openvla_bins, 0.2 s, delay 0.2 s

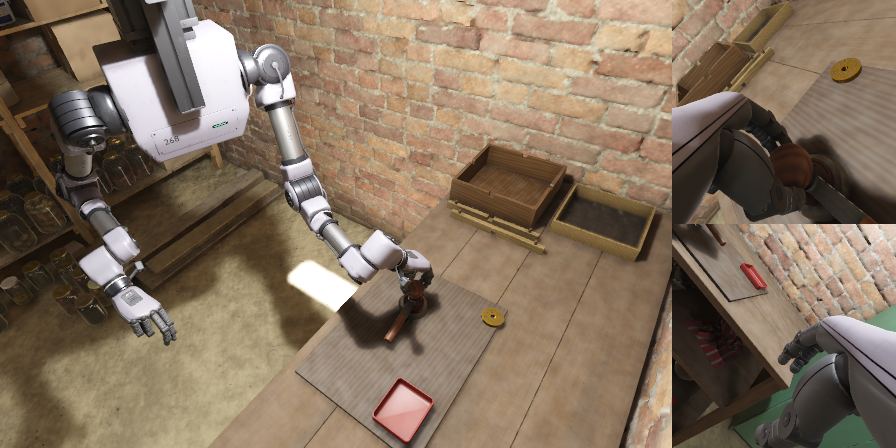R -441 276 1009, 20 91 36, 83 4 -56, 68, tips 15 5 125, 24 89 126, 5 88 125, -11 40 66, -27 37 60. L 217 174 1109, 7 75 66, -86 38 -34, 42, tips 14 -18 124, 23 -76 125, 5 -75 125, -12 -43 56, -28 -40 51. Base. Camera 982, -8 -74 -66

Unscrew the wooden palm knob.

128 128 128 128 128 128 180 128 128 128 128 128 128 128 128 128 128 128 128 128 128 128 128 127 128 122 75 82 117 126 137 130 128 123 129 128 123 129 128 129 128 128 129 129 128 128 128
